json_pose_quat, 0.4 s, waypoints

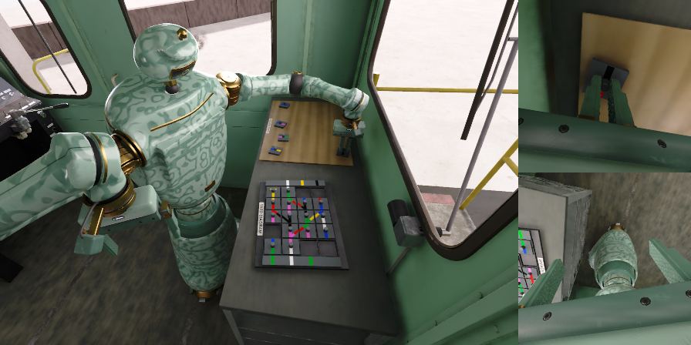R 363 -340 251, 0 1 -100, -64 -77 -1, 110. L 538 415 34, 2 -1 -100, -94 -34 -1, 11. Base. Camera 707 -410 662, -43 58 -69, 83 56 -5
{"right": {"position": [0.363, -0.340, 0.251], "rotation": [0.004, -0.940, 0.340, 0.003], "gripper": 0.110}, "left": {"position": [0.538, 0.415, 0.034], "rotation": [0.002, -0.818, 0.575, -0.009], "gripper": 0.011}, "base": [0.000, 0.000, 0.000]}

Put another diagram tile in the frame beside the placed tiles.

{"right": {"rotation": [0.004, -0.942, 0.335, 0.002]}, "left": {"position": [0.538, 0.408, 0.060], "rotation": [0.001, -0.788, 0.616, -0.008], "gripper": 0.000}, "base": [0.000, 0.000, -0.001]}
